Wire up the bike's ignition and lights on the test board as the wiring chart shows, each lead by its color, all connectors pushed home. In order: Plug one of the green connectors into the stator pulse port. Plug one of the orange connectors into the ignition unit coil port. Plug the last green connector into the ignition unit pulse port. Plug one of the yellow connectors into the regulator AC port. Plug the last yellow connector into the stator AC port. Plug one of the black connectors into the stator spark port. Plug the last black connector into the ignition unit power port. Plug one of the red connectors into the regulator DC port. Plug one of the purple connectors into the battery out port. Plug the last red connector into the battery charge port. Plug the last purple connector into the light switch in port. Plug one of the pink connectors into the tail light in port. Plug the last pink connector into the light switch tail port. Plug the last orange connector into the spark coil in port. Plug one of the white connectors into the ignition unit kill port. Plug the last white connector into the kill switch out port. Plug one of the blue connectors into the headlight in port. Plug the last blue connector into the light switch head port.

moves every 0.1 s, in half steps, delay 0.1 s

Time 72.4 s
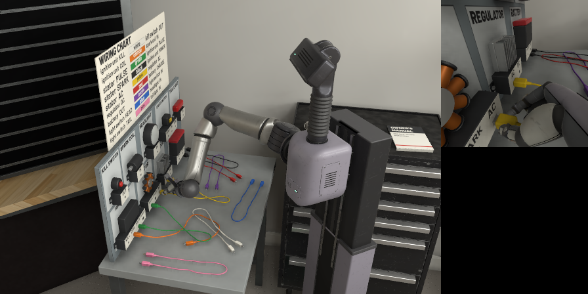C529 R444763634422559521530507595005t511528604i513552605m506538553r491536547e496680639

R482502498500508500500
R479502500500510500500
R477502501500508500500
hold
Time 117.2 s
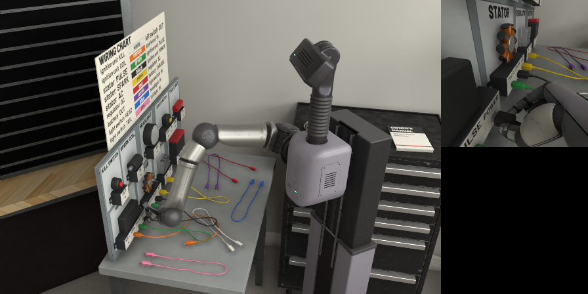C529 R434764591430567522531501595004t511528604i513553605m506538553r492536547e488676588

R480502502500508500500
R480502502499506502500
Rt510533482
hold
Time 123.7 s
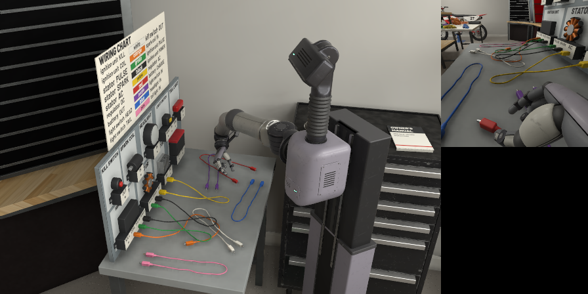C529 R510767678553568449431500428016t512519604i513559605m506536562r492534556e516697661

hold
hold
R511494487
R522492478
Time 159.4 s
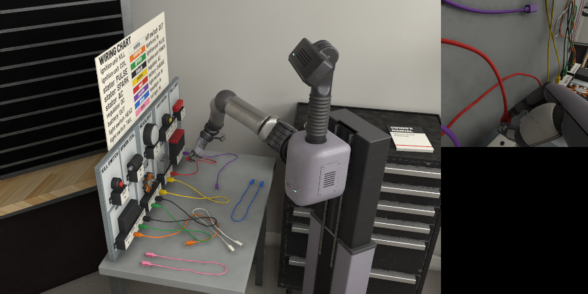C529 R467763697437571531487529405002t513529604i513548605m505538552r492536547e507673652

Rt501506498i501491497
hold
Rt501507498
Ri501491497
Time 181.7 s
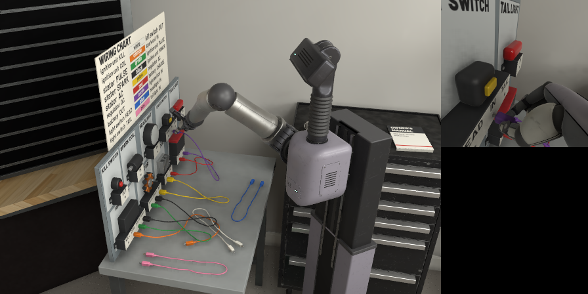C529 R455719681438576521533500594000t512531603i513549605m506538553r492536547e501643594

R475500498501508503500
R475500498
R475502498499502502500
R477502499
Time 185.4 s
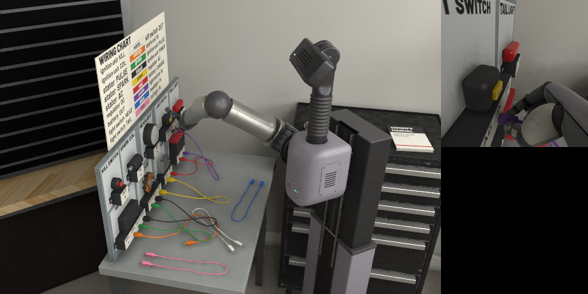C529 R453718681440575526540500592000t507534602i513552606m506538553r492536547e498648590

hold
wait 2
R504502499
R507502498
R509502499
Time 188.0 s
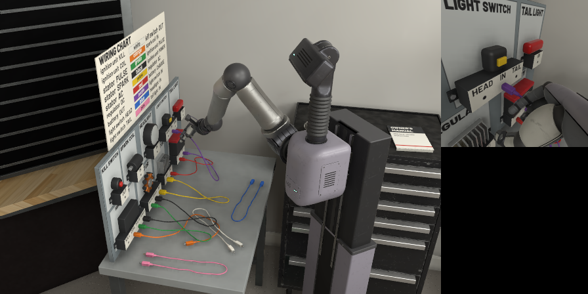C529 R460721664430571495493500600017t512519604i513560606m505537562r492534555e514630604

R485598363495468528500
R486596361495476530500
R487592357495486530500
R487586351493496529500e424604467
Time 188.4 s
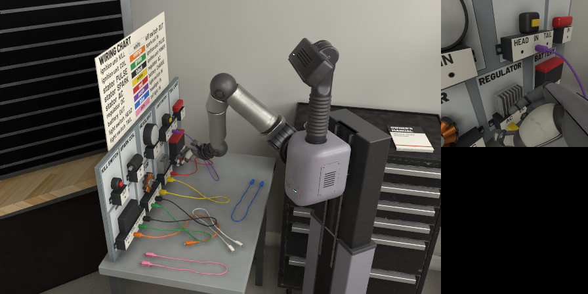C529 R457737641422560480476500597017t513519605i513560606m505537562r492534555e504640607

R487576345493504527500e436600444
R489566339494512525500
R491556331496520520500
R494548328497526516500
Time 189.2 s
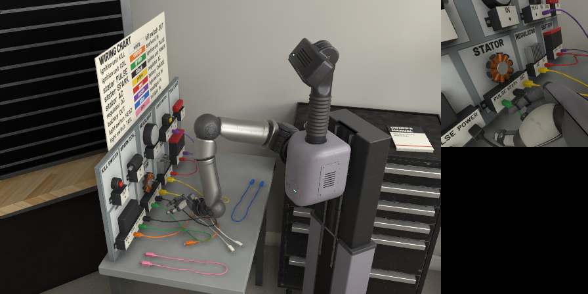C529 R453755590409541494493499600017t513519605i513560606m505537562r492534555e491667587

R491528327498524480500
R487522330497520472500
R484518341495516463500
R480514359495512458500
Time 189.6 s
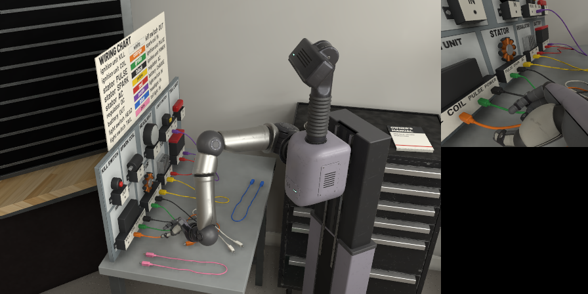C529 R451759563414550506507499600017t513519605i513560606m505537562r492534555e493676574

R477522388495508463500
R474530416495504471500
R477534448497502482500
R479530474
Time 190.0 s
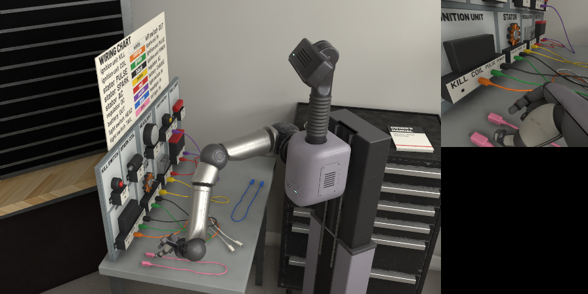C529 R448764546426566510512500599017t513519605i513560606m505537562r492534555e496684567

R488520492
R494510498
hold
hold
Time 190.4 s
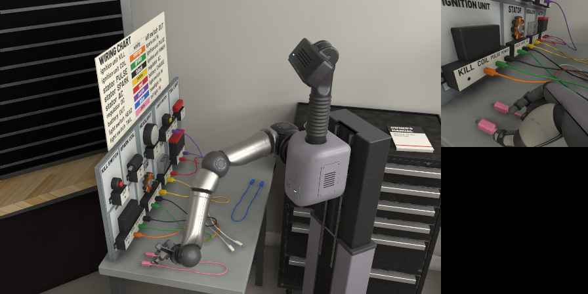C529 R446767544428568509512499599017t513519605i513560606m505537562r492534555e497690565

hold
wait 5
R489510503
R475522505
R467532506
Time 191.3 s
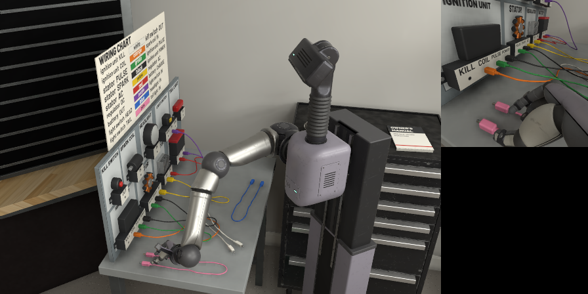C529 R445768544427568509512500599017t513519605i513560606m505537562r492534555e497690565

R465532505
R472526503
R480518504
R491510501
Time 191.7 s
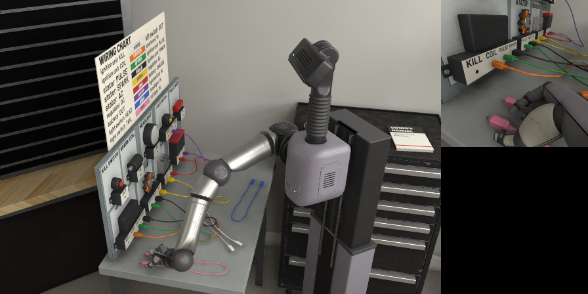C529 R440773544427568510513499599017t513519605i513560606m505537562r492534555e498697565

R496504501
hold
hold
hold
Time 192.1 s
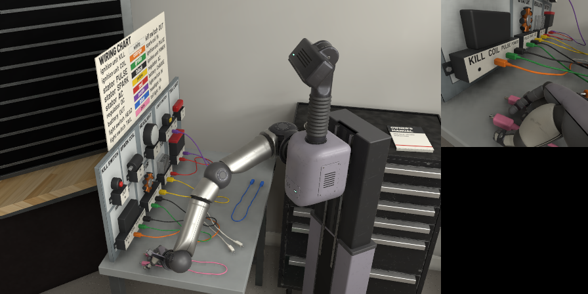C529 R438774545427568509512500599017t513519605i513560606m505537562r492534555e499699564

Rt500506500i500494500
R503500499
Rt500506500i500493500
Rt500506500i501493500
R502500501t500506500i501493500
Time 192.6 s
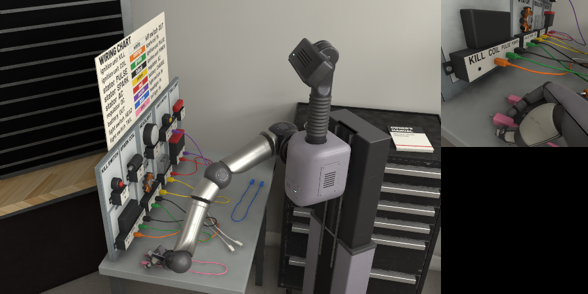C529 R438775544427568509512500599008t513524605i513554606m505537562r492534555e499700564

Rt500506499i501493499
Rt499503499
Rt500509497i501491497m500500499
Rt500515495i502486495m501500497r500500497
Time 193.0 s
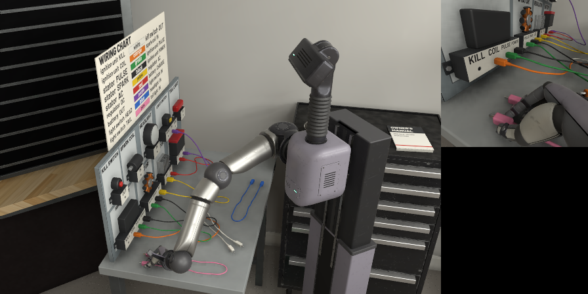C529 R439775545427568509512500599004t513527605i514549606m505537562r492534555e499700564

Rt500511497i501490497
Rm500500497
Rm500500497r500500498
Rr500500498
hold
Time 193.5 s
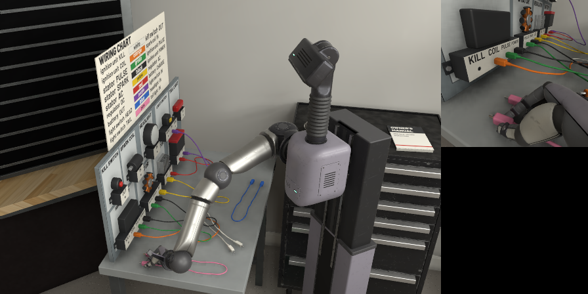C529 R438775545427568509512500599003t513528605i513548606m505537558r492534552e499700564

Rm500500497r500500498
hold
Rr500500498
Rm500500498r500501498
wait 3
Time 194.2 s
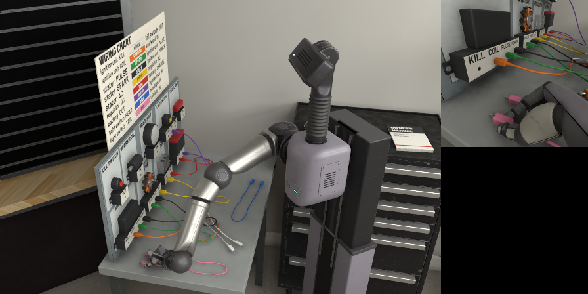C529 R439775545427568509512500599003t513528605i513548606m505537554r492535548e499700564

R509478499498500499500m500501499r500501499
R515454499497498501500
R524418497495492503500
R530392499492486504500t501511497i502489496
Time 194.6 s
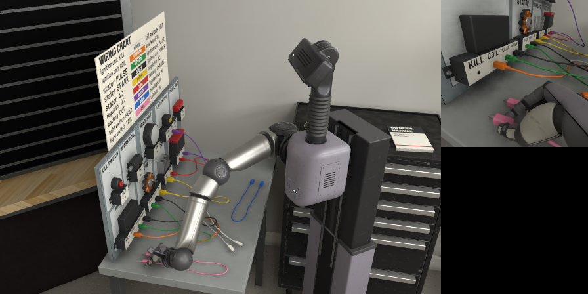C529 R440771544427568508512500599003t513528605i513549606m506538553r492536547e498697565

R533366502486476506500
R536350505480466508500t501513496i502487495
R535340509474456510500t501516494i502486494
R534338511471448512500t502518493i503484493
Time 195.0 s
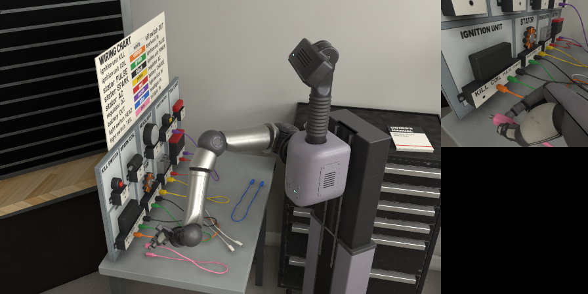C529 R444751544425565493498509600003t513528605i513548606m506538553r492536547e494674572

R534340513469444511500t502519493i503482492
R534344513468442509500t502520492i504480491
R536346514468440509500t502518494i502482492
R536346512470438507500t503515495i499484493
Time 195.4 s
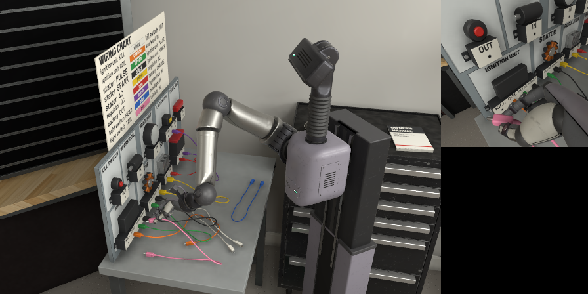C529 R449725545429557459468524591001t511529604i516548606m506538553r492536547e498649591

R539346510472438508500t505514495i501486494
R544346508474440508500t505516494i502484493
R548346507475442511500t505518493i503482492e569504676
R553344505475444513500t504520492i504480491e549552675
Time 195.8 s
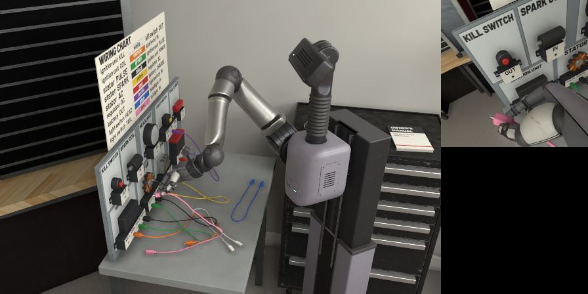C529 R455701546445546430439535571002t513528604i513548605m506538553r492536547e508637618

R555344505476448515500t503517494i503483493e528592662
R554342509476452517500t503519493i504481492e514614639
R555344513475456519500t503520492i504480491e507618609
R553346517472460521500e505606582
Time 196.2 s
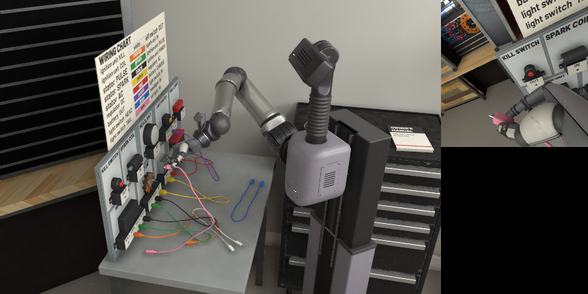C529 R464675547465532412420538546002t513529604i513548605m506538553r492536547e514647644

R548362520472466521500e506586559
R540382519473472519500e508564540
R530406518476478515500e510544528
R523426514479482512500t502514495i503486494
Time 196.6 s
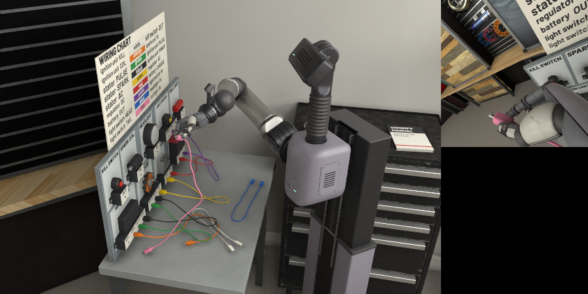C529 R472654550480515403409534525002t514529604i513548605m506538553r492536547e515662655

R519440512482486509500t501509498i502491497
R518448510483488507500
R516450509483488507500
R514452509483490507500t501510497
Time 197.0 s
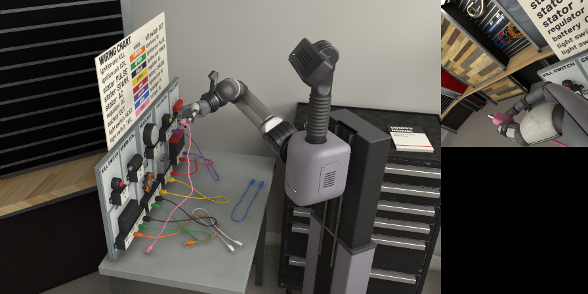C529 R475644552487505401406531514003t513528605i514549606m506538553r492536547e517666658

R513452511483490507500
R513454511483490507500
R513454513483490507500
R513456513481490507500
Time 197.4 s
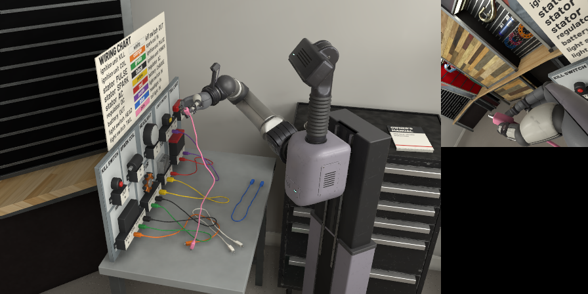C529 R477636554492495400404529506003t513528605i514549606m506538553r492536547e518667659

R510456514481490507500
R510454514481488507500
R510454514479488506500
R510456514479488506500
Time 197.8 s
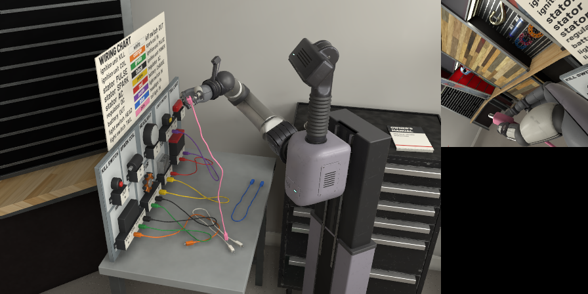C529 R479628557499484401403526497003t513528605i514549606m506538553r492536547e519669661

R510456514479490506500
R508456515479490506500t503509497
R507456517479490506500
R508460515480490504500
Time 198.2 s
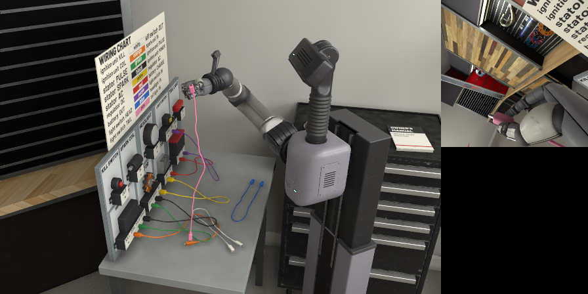C529 R481621559505473404403522489003t514528605i514549606m506538553r492536547e520671661

R505470510484492503500
hold
R502492501
hold
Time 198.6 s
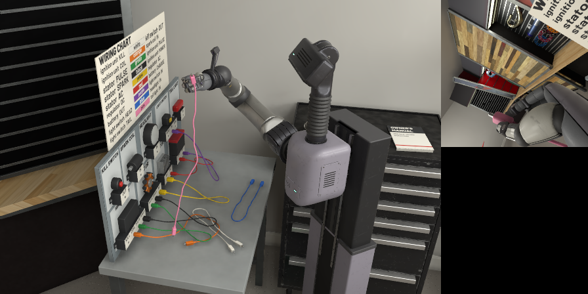C529 R481616561509465407403519483003t515528605i514549606m506538553r492536547e520672662

hold
hold
hold
R502500494
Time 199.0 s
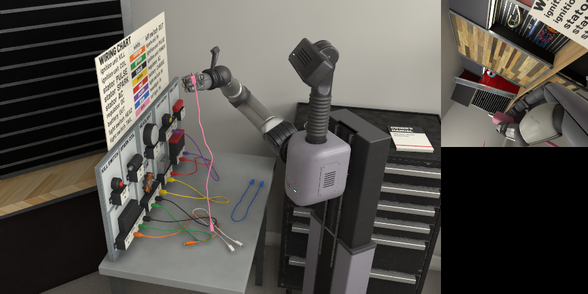C529 R481616562510465407403519483003t515528605i514549606m506538553r492536547e520672662

hold
hold
Rt500509497i501490496
R501500496
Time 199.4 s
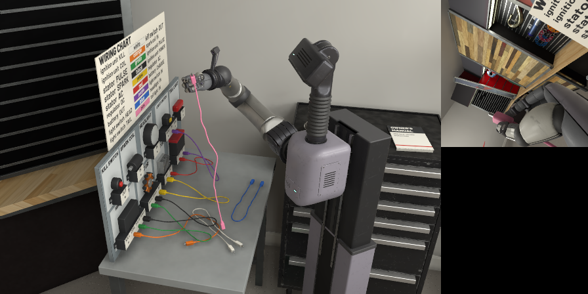C529 R482616561510465407403519483003t515528605i514549606m506538553r492536547e520672662

hold
hold
hold
hold
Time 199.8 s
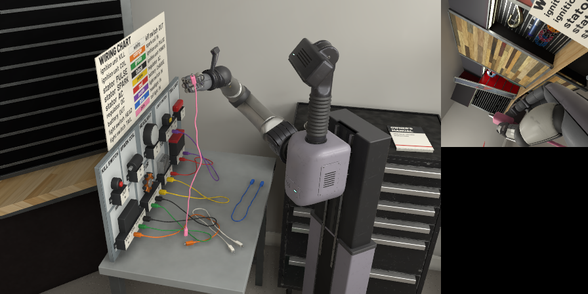C529 R482617561510465407403519483003t514528604i514549605m506538553r492536547e520672662

R508500515502504501500
R516498537502510501500
R527498572502516501500
R537498600502520501500
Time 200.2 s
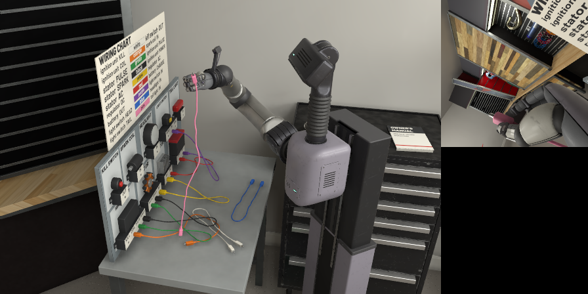C529 R482616564507466406403519486003t514528604i514549605m506538553r492536547e521674663

R547498629500526500500
R553500647500528500500t501512496i501488496e552590527
R556500659500532500500t502514495i502487495e558588523
R557500663503532499500t502516495i503485494e563576520
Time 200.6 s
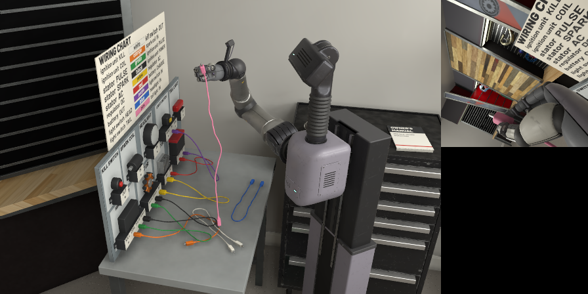C529 R489616585494465406402519499003t514528604i513549605m506538553r492536547e526686667

R561498664502534501500t502517494i503482493e555564511
R560500666502534501500t502519493i503481492e548560507
R558500666500532500500i502479491e547548505
R558502666500532500500i503480491e539538502
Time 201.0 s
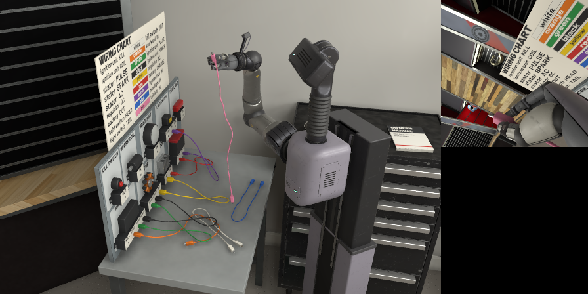C529 R497616612477466409403519518002t514529604i513549605m506538553r492536547e535698670

R556506665501532498500e529530501
R554514665503530499500e523526499
R548528665503528499500e522530497
R540544662503524497500e525534495
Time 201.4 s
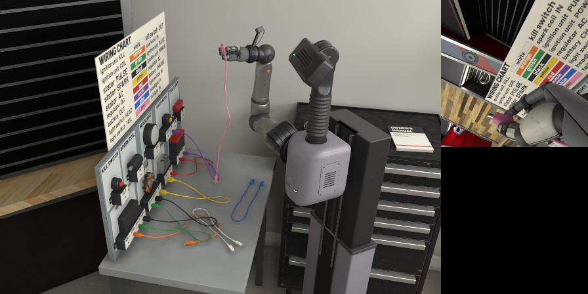C529 R505618639461466414408519534002t514529604i515548606m506538553r492536547e541703670

R535562658506520496500
R529576652507518492500
R524588646510518489500e533528496
R520596641512518483500e549520499
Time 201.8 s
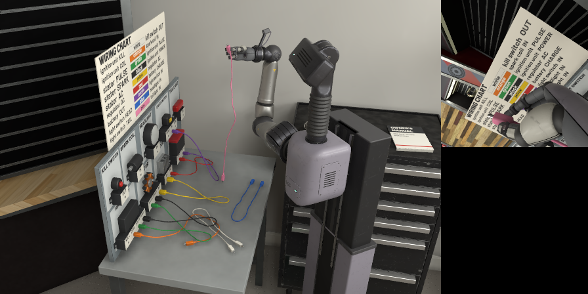C529 R510628665451470418413520545002t513529604i515548606m506538553r492536547e545708669

R517600636514520475500e565510502
R517602631515522467500e589496504
R516600627517526459500t504520493e613480503
R515596623517532453500e624464500
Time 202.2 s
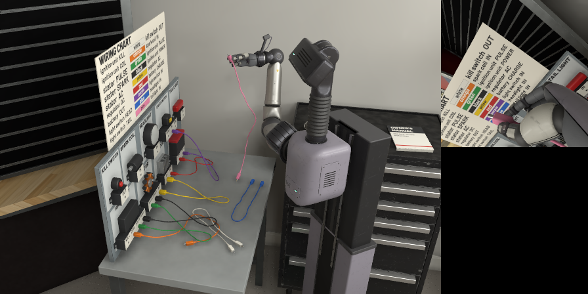C529 R512644688439483422422528555002t513529604i515548606m506538553r492536547e554711669

R511588615519540447500e616450498
R507580607519546441500
R497568596516554436500
R488558584514560431500
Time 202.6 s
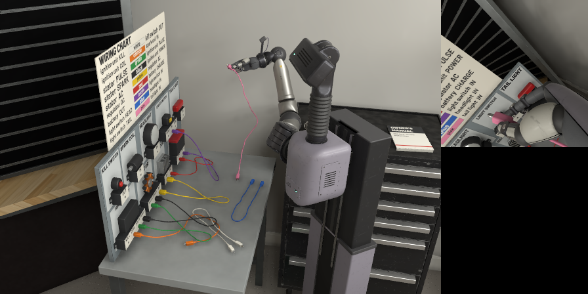C529 R513660707424510436445541573002t514529605i515548606m506538553r492536547e571705670

R478548569511564428500
R470542555509568425500
R461542542507568425500
R453552529509568427500
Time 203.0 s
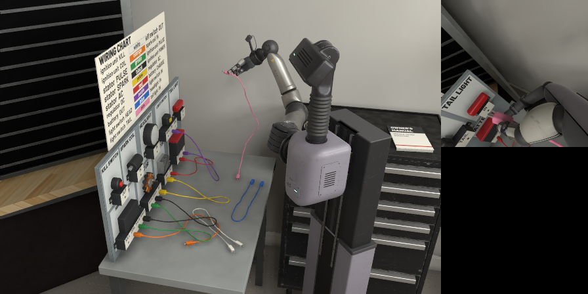C529 R510669720418546466491549587002t514529605i516548606m506538553r492536547e577694670

R446576510518556437500
R443604494529542448500
R442628477542518467500t503517493i501482492
R441640468549498484500t503511496i500488495
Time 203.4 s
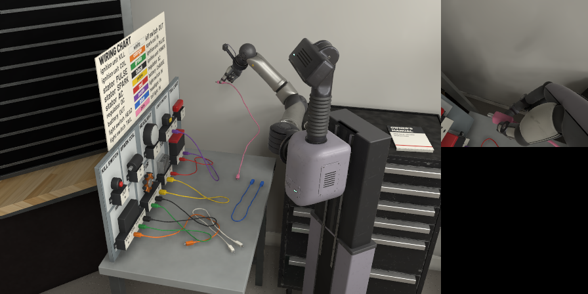C529 R502683723432574495533536588002t514529605i516548606m506538553r492536547e576686671

R430644463551484499500t503509497i499490496
R415638464548476509500t502511496i499488495
R399618474538476512500t502514495i501487495
R389596485529478514500t501516494i503485494
